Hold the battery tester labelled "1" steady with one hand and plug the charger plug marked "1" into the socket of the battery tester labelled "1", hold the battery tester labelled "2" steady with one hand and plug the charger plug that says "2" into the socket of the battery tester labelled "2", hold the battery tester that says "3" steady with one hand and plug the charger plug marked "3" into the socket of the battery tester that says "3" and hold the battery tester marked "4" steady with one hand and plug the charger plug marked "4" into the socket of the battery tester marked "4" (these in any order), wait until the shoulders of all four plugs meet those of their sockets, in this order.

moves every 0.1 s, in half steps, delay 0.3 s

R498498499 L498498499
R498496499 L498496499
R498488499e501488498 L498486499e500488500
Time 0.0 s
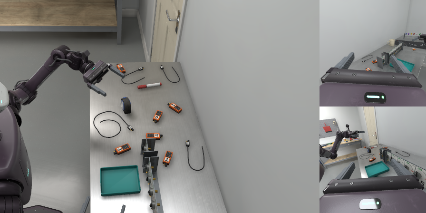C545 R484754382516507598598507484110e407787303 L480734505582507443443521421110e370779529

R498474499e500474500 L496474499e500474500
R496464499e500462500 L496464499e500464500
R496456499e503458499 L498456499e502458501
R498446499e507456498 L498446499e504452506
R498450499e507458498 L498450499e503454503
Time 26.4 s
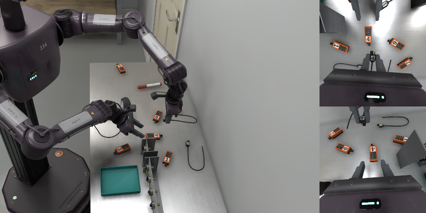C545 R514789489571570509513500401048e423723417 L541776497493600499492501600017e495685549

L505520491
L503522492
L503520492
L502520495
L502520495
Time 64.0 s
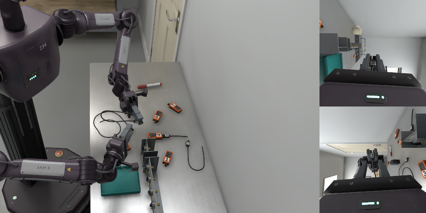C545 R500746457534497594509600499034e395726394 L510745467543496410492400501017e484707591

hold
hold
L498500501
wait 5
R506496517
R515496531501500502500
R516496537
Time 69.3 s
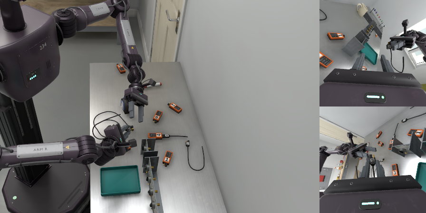C545 R496750459532542585540575447017e396707388 L505760481504532405431433474048e473698607

R485504487478490491500 L500522496512528479500
R485502487478488491500 L501520497511528477500e525500468
R484504485476488492500 L501522497509530478500e526502467
R485504487476486492500 L500522496508530480500
R485506487476486492500 L500520496508530480500
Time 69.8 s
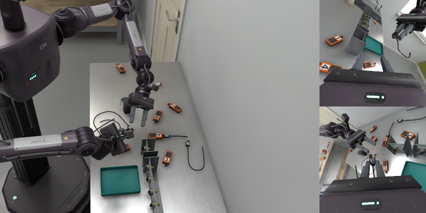C545 R493752455529558576552557437017e396699387 L506767480488544411413452488048e479695600

R487504486476486492500 L500518496507532479500
R484504485477486493500 L500522496508532480500
R484504485478486495500 L500522496507532481500
R484504485478484495500 L497520495505534482500e522504449
R484504485477484493500 L497520495503534483500e521502448
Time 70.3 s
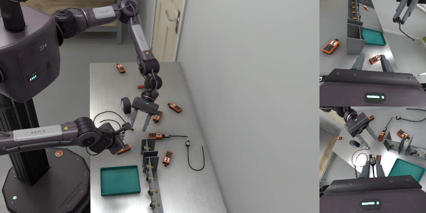C545 R489754451525572565564538433017e398691387 L507773479473554421405470512048e485694591

R485502487477484493500 L496522495502534486500
R482504486478482495500 L496520495501534484500e520498444
R484504485479482497500 L496518495501534484500e518500445
R484504485479484497500 L494520496500534487500e515500439
R485502487479482497500 L493520495499536489500
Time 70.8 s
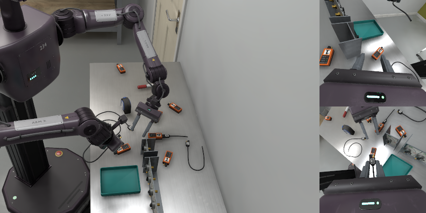C545 R486755447521583551576520438017e399684389 L507779478458562434411484542048e491692578

R484502485479482499500 L490520494499536489500
R486502485479482499500 L488518494499536489500
R484502485479482499500 L488518497497536490500
R485502487482482500500 L488516497497534493500
R486502489485486501500 L488512497497526495500
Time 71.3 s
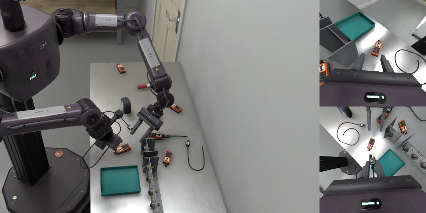C545 R482756443515592537586506449017e402676392 L506785476446567450429494570048e495691562

R492500493489490501500 L490506498498518496500
hold
hold
hold
hold
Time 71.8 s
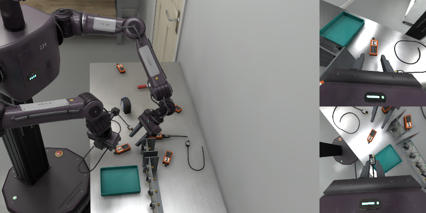C545 R480757440511596525592500460017e404672395 L503789475438569463448500585048e495691549

hold
R496498502 L496498502
hold
L496498502
R498498501
hold
L494502501499498498500
L481514498499488498500
L469524495500480500500
L468526493500484500500
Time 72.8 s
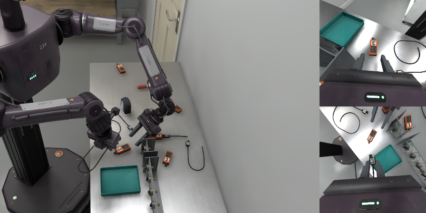C545 R480757440511596525592500460017e405671395 L503789476438569463448500585048e495690549

L474522488
L481518485
L485514487
L491508495
hold
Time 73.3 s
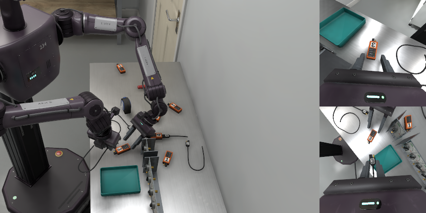C545 R480757441511596525592500460017e405671395 L497795473443569456439500579048e495695554

hold
L496498502500500500460
L498498501500500500460
L498498501500500500460
hold
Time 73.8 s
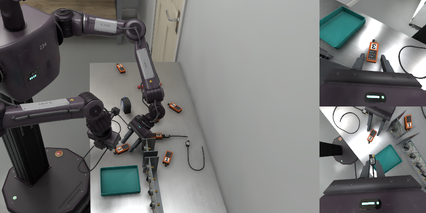C545 R480757440511596525592500460017e405671395 L495797472443569456439500579048e495696553

hold
L498498501500500500462
hold
hold
L497496499
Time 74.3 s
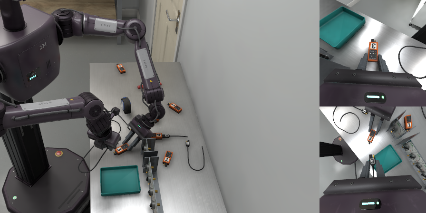C545 R480757440511596525592500460017e405671395 L495797472443569456439500579029e495696553

L497486499
L498474501
L498456501
L496444502500498500500
R502502504500498500500 L497450499501492497500
R505506506500496500500 L497460499501484497500e495494536
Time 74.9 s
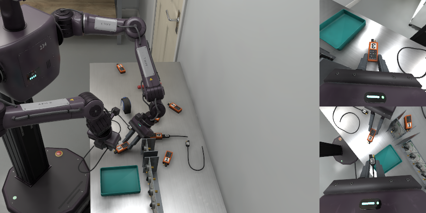C545 R480757440511596525592500460017e405671395 L496793472443569456439500579029e495694554

R510508506499494498500 L500460500502478499500e497500548
R512510507499492498500 L499454503502472499500
R511510510500490500500 L496450502500470500500
R510510511500492500500 L493450503500470500500
R508506512500494500500 L490452503500470500500
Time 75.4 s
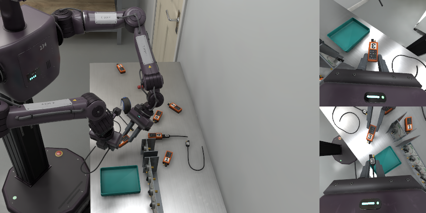C545 R482758441510596526593500463017e406672396 L496780472451571449429500570029e494689564

R504502509500494500500 L491450504500470500500
R501500506 L491450504498470501500
L491452504496472502500
L493460503496476502500
R498498501 L494468501498480501500
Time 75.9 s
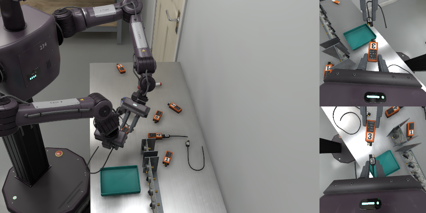C545 R485761444508596526595500470017e411673399 L494767473468571437411500546029e490686581

R502498513 L496482500
R506500526
R506500526
R503498521
R499498512 L496498500499498498500
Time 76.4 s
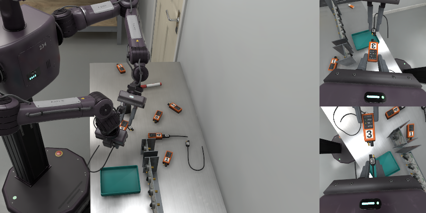C545 R485760446508596526595500470017e412673400 L493759474478570431405500530029e485686591

hold
L497498499500500500500
hold
hold
hold
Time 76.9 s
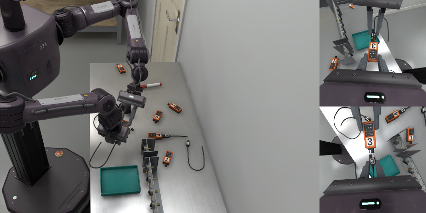C545 R487761450508596526595500470017e414673402 L493759474479569431404501530029e485686591

hold
R495498498
hold
hold
hold
R496496502501498497500
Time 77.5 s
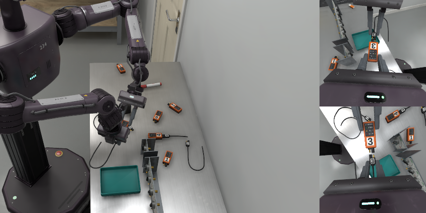C545 R487761450508596526595500470017e414673402 L493759474479569431405500530029e485686591

R496492502
hold
R496496500
R497498504
R499498507
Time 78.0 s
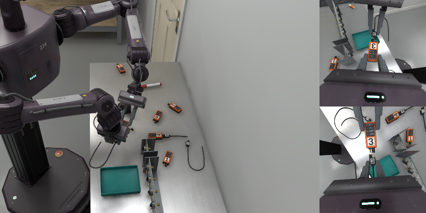C545 R486760450509596527596499471017e414673401 L493759474479569431405500530029e485686591

R500500509 L496498497
R500500509
R500498509 L496498495
R499498512 L494498492
hold
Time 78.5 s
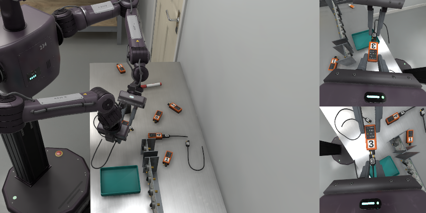C545 R487760452509596526596499471017e414673402 L493759474479570431405500530029e485686591

L494496492
R500496509
hold
hold
hold
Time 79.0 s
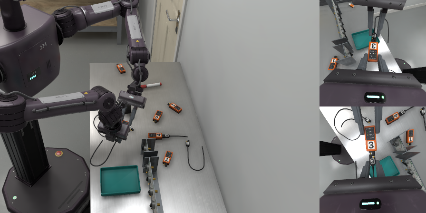C545 R487760452508596525595499470017e415673403 L493759474479570432404500530029e485686590

hold
hold
R500496513505494496500 L493496490496502500500
R502496517505488496500
R502496519505488497500 L492496488496502500500
R501496520
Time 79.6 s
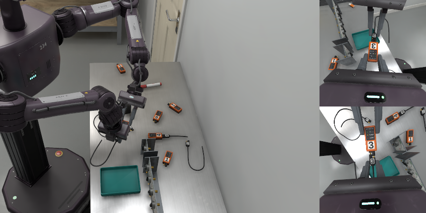C545 R487760452508596525596499470017e415673403 L493759474479570432404500530029e485686590

R499496521505502497500
R497496521507512497500 L490494485
R497496521507512497500e496504495
hold
R501494521505494497500
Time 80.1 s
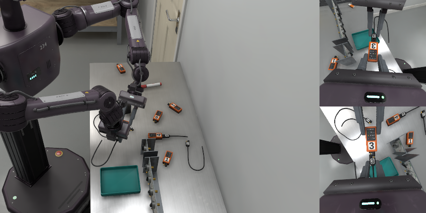C545 R487760453509596525596499472017e416673403 L494759474478570432405500530029e485686591

R503494521505488497500 L492494484
R504496522
R501498521505494497500 L492496484
L489496483493502499500
hold
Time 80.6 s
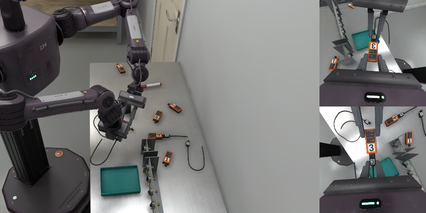C545 R488760454510596525595498470017e415672403 L494759474478570432405500530029e485686590

hold
R501494521508496498500
hold
L491494482
R501496520
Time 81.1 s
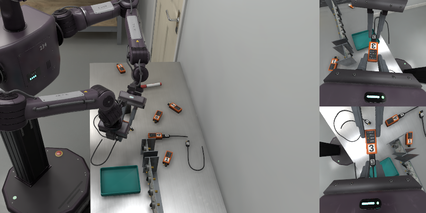C545 R488760454510596525596498471017e415672404 L493759473479569431405501530029e485687591

R499496516505496497500 L491494486496500500500
R498496514504498498500 L493494490
R497498508 L496496495498500501500
R496498502503500501500 L496496497
R496500495 L497498499500500500500
R495500494500500500500 L498498501
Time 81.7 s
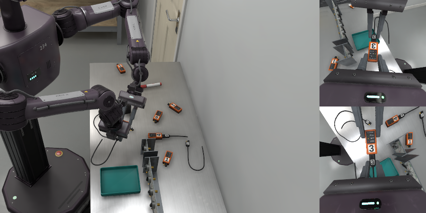C545 R488760454509596526596498471017e416672404 L493759474479569431405501530029e485687591

hold
L497498504500498500500
R496500497 L496498502
R497500499 L498498501
hold
